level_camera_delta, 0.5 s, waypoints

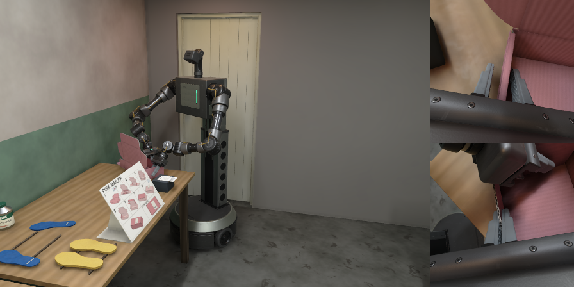R -402 769 2078, 44 78 -45, -74 3 -67, 3. L -404 782 1947, -47 73 -51, -67 9 74, 30. Base. Camera 816, 0 28 96, 100 -1 0

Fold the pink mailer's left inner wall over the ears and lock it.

R499500499501501500497 L503515495491500495500 B500500500
